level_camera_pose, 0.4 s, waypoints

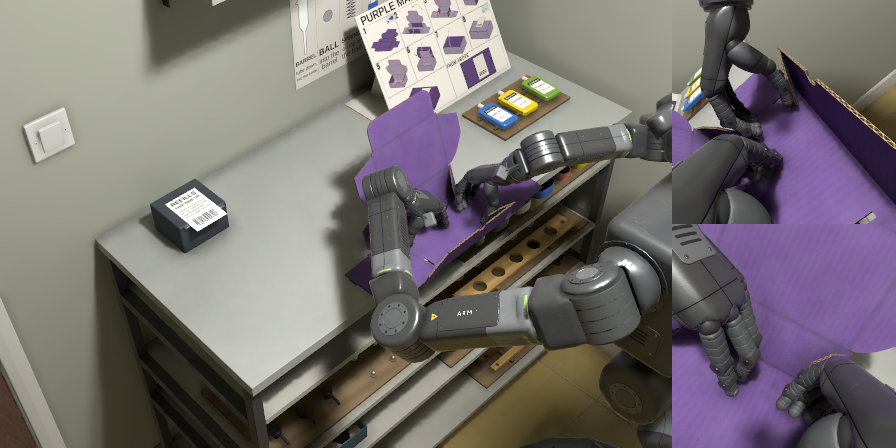R 257 1254 1365, -16 97 -15, -69 0 72, 45, tips 15 18 124, 21 78 125, 4 79 125, -12 81 122, -28 83 109. L 148 1262 1302, -1 100 4, -76 1 -66, 95, tips 15 9 124, 21 -107 124, 3 -97 124, -12 -102 122, -28 -101 104. Base. Camera 2177, -2 68 73, 100 3 0
R564814591484597485431500572045t500500500i500500500m500500500r500500500l500500500 L537816576499600504424501434095t500500500i500500500m500500500r500500500l500500500 B500500500

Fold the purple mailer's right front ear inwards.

R569814602483597484432500574050t500497500m500501500 L537819574498600501424499435095t500499501m500496502l500499499
